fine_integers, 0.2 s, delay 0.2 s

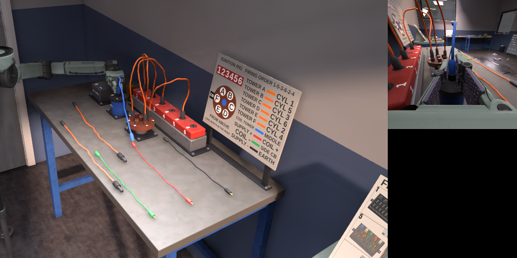R 694 -170 132, -25 -97 -1, -97 25 1, 14. Base. Camera 76 -1790 909, 47 73 -50, 86 -51 7
69412,-16993,13150,10296,-13155,10067,1432,0,0,0

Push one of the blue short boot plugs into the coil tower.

69411,-16989,13151,10291,-13156,10093,2955,1,-10,1
